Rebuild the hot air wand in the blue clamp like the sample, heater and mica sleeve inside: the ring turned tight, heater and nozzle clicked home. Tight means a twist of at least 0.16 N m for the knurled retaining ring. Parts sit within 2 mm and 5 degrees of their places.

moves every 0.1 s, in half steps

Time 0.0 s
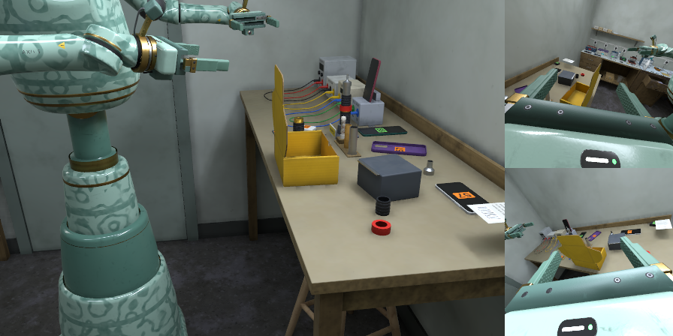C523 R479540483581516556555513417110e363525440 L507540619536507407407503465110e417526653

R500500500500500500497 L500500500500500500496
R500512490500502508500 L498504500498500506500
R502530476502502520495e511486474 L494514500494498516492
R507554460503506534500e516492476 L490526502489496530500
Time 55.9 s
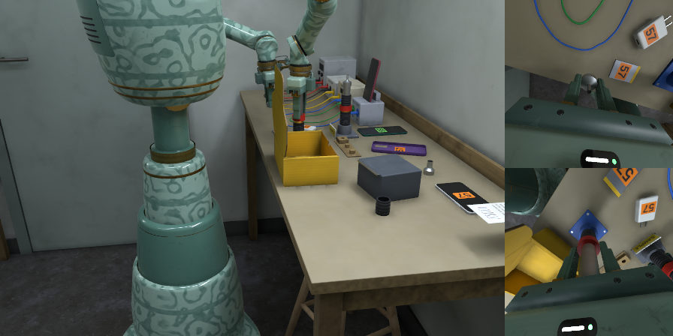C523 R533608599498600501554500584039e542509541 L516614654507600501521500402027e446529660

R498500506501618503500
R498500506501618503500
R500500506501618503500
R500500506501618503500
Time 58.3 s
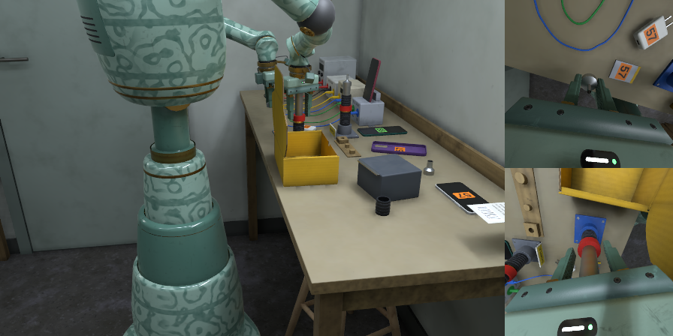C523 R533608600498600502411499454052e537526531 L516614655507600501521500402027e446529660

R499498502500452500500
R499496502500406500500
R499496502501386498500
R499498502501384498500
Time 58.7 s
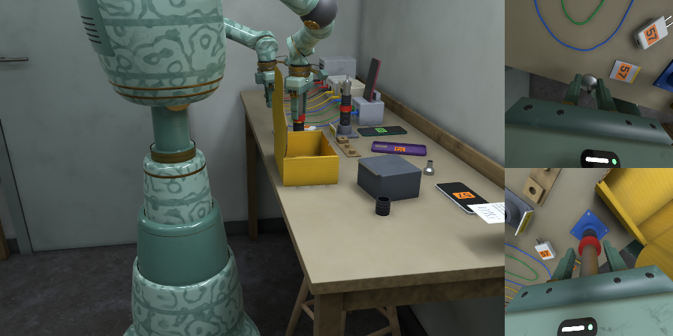C523 R533608600498600502462501408052e538523533 L516614655507600501521500402027e446529660

R498498499501384498500
R500498500501384498500
R500498500501384498500
R500498500503384499500
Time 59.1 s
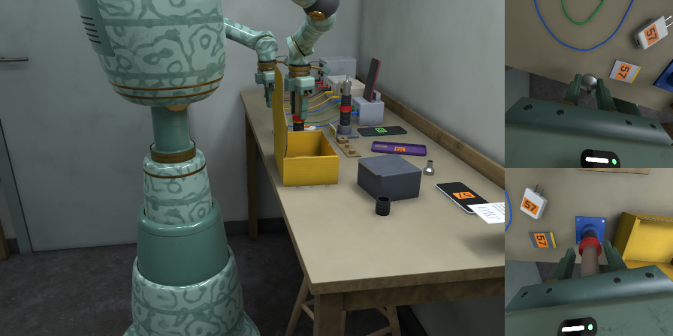C523 R533608600498600502548502412052e540518535 L516614655507600501521500402027e446529660

R500498500503382499500
R501498498501382498500
R501498498501384498500
R500498500501384498500
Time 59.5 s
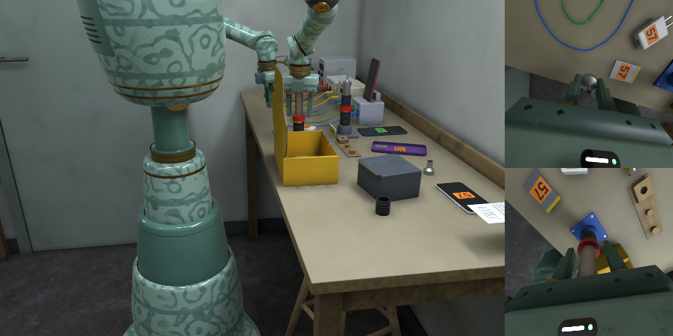C523 R533608600498600502599503483052e541514538 L516614655507600501521500402027e446529660

R500498500501384498500
R500498500501384498500
R498500499501384498500
R500500500501384498500
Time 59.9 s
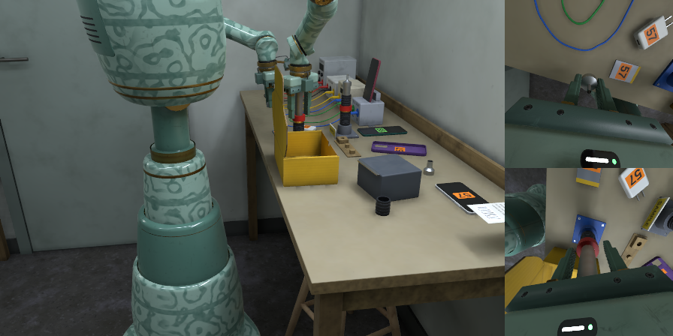C523 R533608600498600502575500566052e542510540 L516614655507600501521500402027e446529660

R500498500501382498500
R500498500501382498500
R500498500501384498500
R498498499501384496500
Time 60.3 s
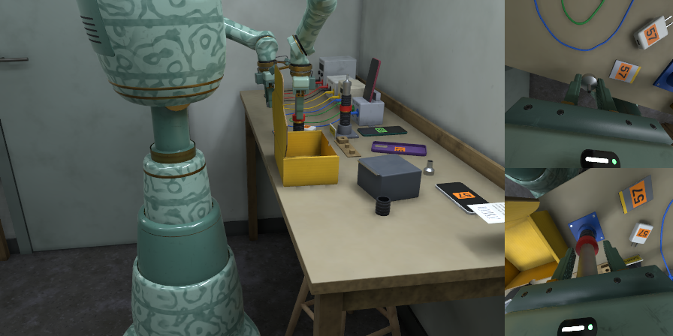C523 R533608600498600502506498600052e542507543 L516614655507600501521500402027e446529660

R498498499501384496500
R500500500501392498481
R501500498500432500500
hold
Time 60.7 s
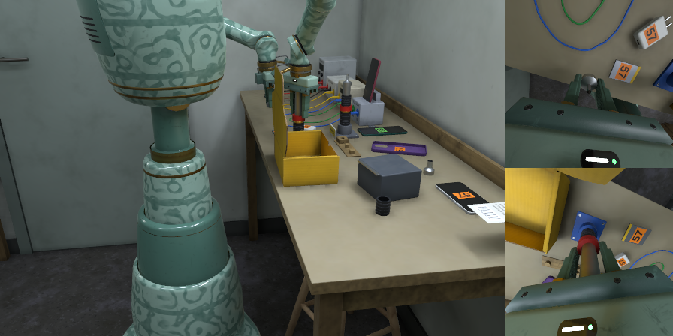C523 R533608600498600502436497577039e541505544 L516614655507600501521500402027e446529660

hold
hold
R497498501500500500494
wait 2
R497498501500550500500
R497498501499600502500
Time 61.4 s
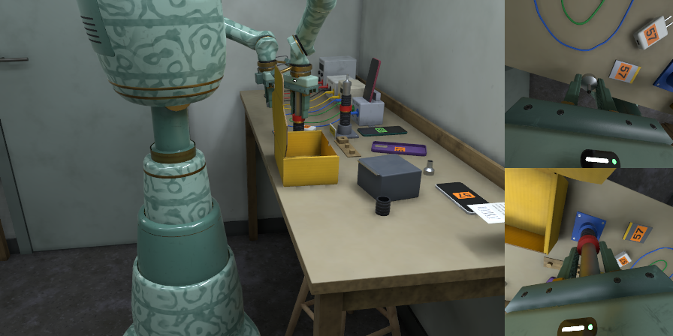C523 R533608600498600502441497580039e541505544 L516614655507600501521500402027e446529660

R497498501499616502500
R497500503499618502500
R497500503499618504500
R496500505501618504500
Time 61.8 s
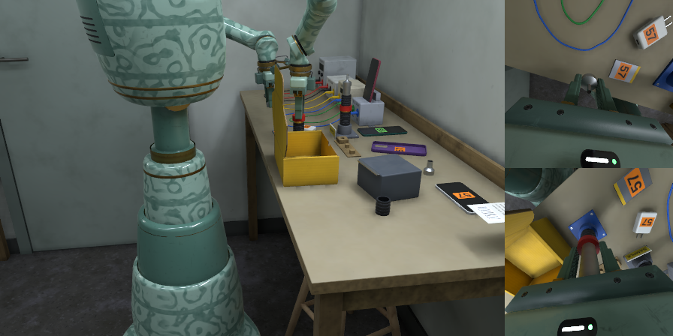C523 R533608599499600502524499597039e542507542 L516614654507600501521500402027e446529660

R496500505501618504500
R498500508501620504500
R498500508501620504500
R499500508501618503500
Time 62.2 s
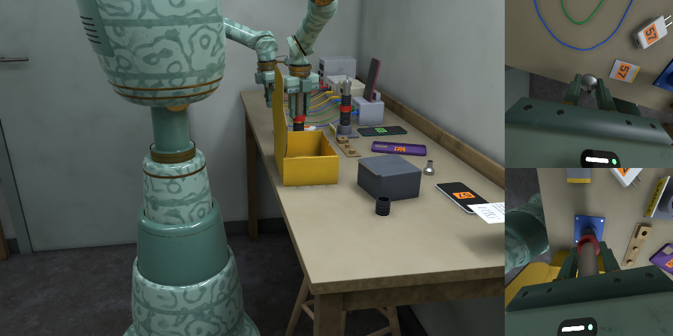C523 R533608599498600501595501532039e542510540 L516614654507600501521500402027e446529660

R499502508501618503500
R501502509501618503500
R501502509503618503500
R501502509503618503500
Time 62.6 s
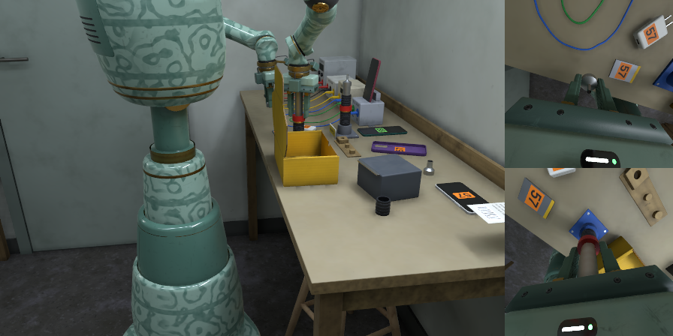C523 R532608599499600500590501456039e541514537 L516614654507600501521500402027e446529660

R504502508503618503500
R504502508502618501500
R504504506502620501500
R504504506502618501500
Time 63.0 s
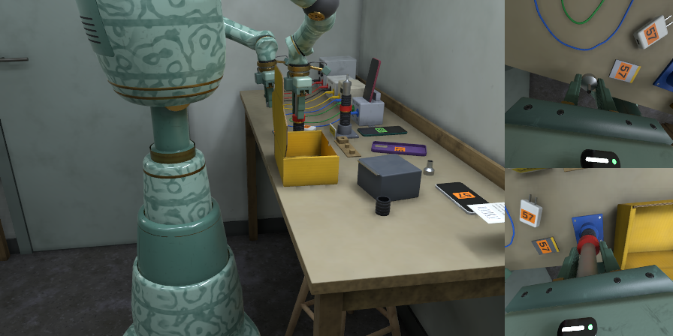C523 R532608599498600501521501402039e540519535 L516614654507600501521500402027e446529660

R503504503502618501500
R503504503502620501500
R504504501499620502500
R502504501499610502500
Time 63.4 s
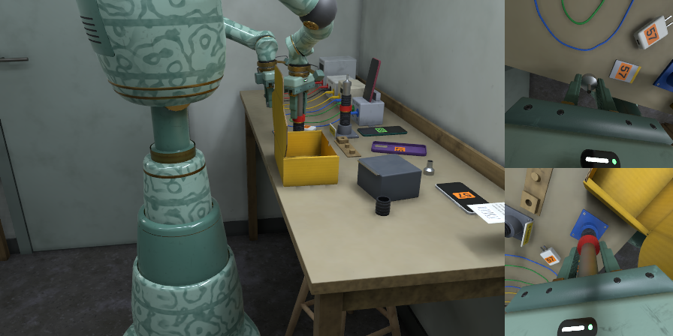C523 R532608600498600501428499430039e538524532 L516614655507600501521500402027e446529660

R502504501500568500500
R501504498500524500500
hold
R501504498500502500500
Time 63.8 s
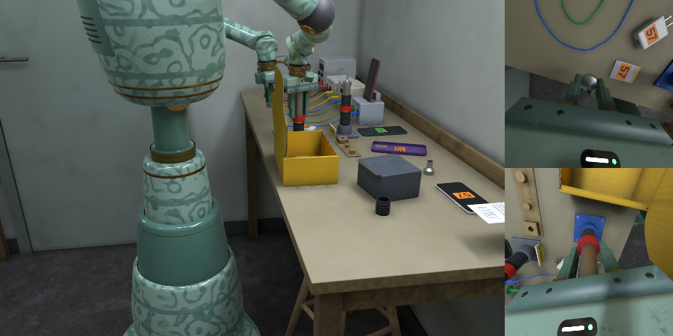C523 R533608600498600502411499455039e537526532 L516614655507600501521500402027e446529660

hold
R501504498500500500513
hold
hold
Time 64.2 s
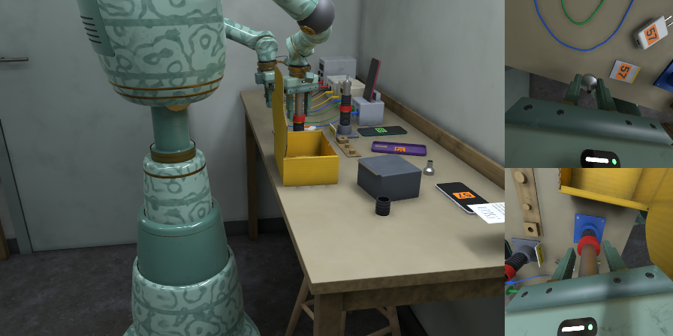C523 R533608600498600502411499455052e537526532 L516614655507600501521500402027e446529660

hold
R498498499500494500500
R500498500500454500500
R500496500501412498500
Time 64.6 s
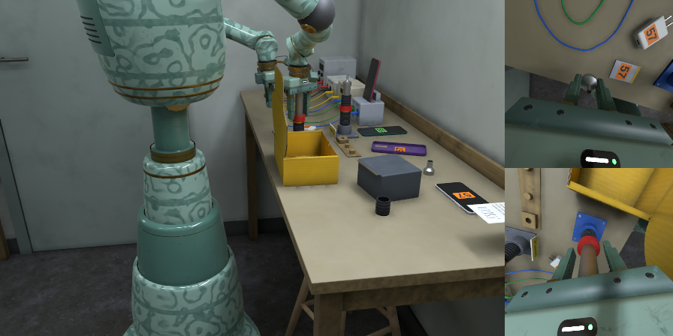C523 R533608600498600502425500434052e537525532 L516614655507600501521500402027e446529660

R500496500503396499500
R500498500500392500500
R500498500501390498500
R500498500501392498500
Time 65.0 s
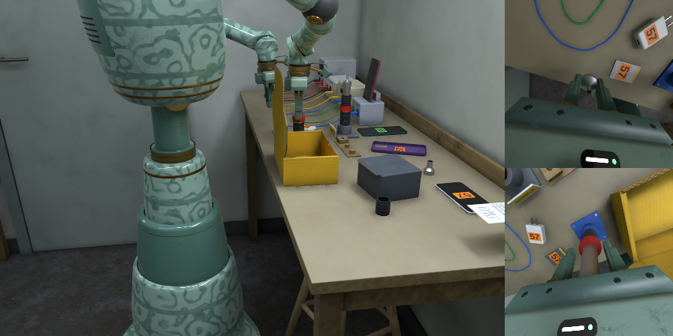C523 R533608600498600502487502401052e539520534 L516614655507600501521500402027e446529660

R500498500501392498500
R500498500501392498500
R501498498501392498500
R501498498501390498500
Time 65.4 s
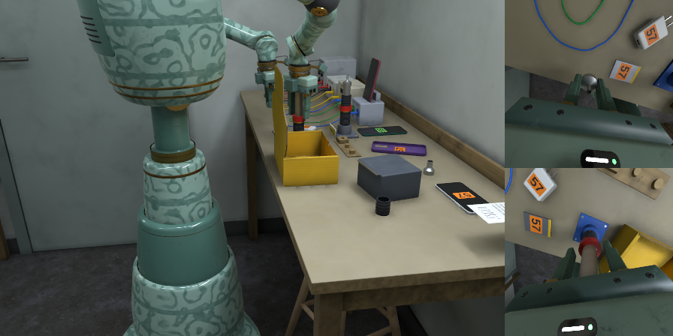C523 R533608600498600502573502431052e541516536 L516614655507600501521500402027e446529660

R500498500501390498500
R500500500500392500500
R500498500500392500500
R500498500501392498500
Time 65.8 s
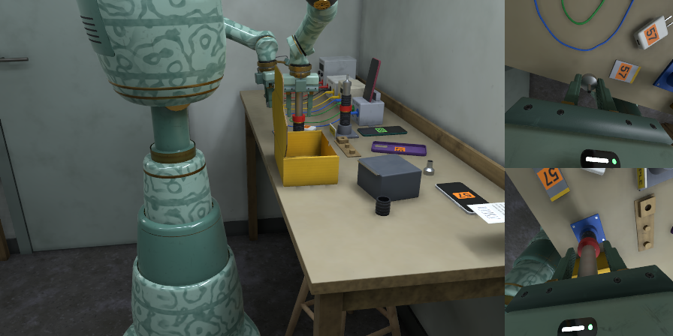C523 R533608600498600502600502498052e541512539 L516614655507600501521500402027e446529660

R500498500501392498500
R498500499501392498500
R500498500501390498500
R500498500501390498500
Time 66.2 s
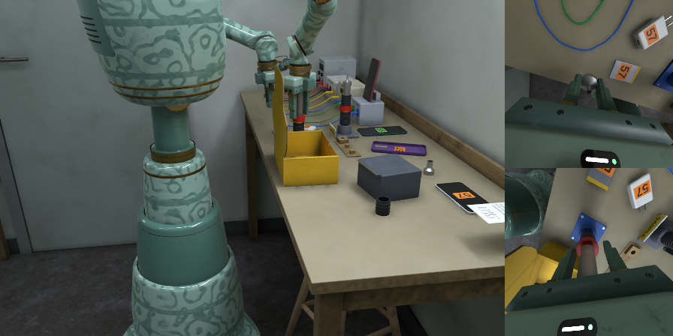C523 R533608600498600502561500579052e542509541 L516614655507600501521500402027e446529660

R500498500501392498500
R498500499501392498500
R500500500501392498500
R500498500501398498500
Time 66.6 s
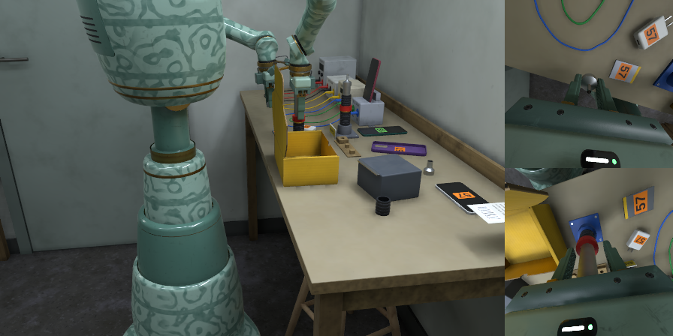C523 R533608600498600502483498598052e541506543 L516614655507600501521500402027e446529660

R501498498500438500500
R499500497500480500500
hold
R500498500500500500482
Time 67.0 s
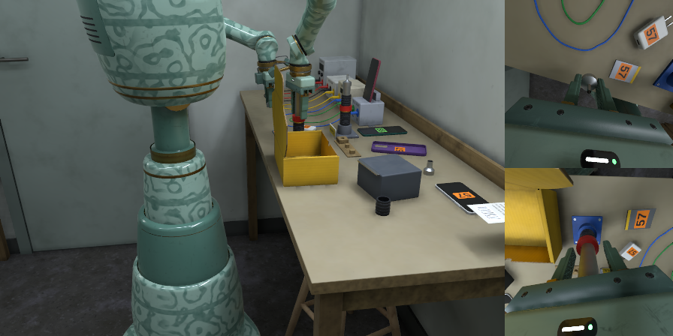C523 R533608600498600502465497594052e541505544 L516614655507600501521500402027e446529660

R500498500
hold
hold
hold
R499498502500500500493
R499498502500500500504
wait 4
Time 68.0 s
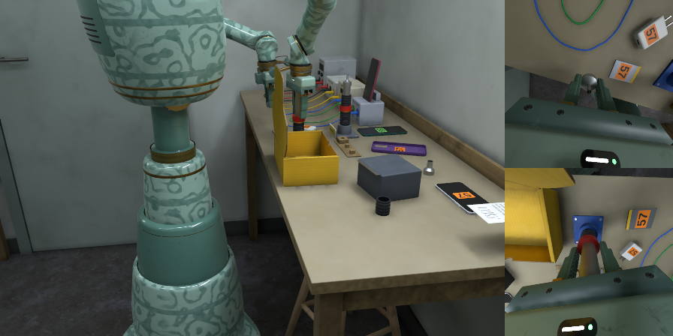C523 R533608599498600501465498594039e541505544 L516614655507600501521500402027e446529660

R497500503500548500500
R497500503499598502500
R497500503501612503500
R497500503501614503500
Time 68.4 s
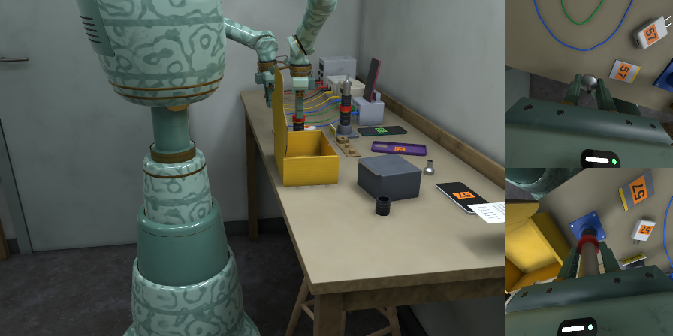C523 R533608599498600501511499599039e542507542 L516614654507600501521500402027e446529660

R496500505501616503500
R498500506501616503500
R498500508501614504500
R498500508501614504500
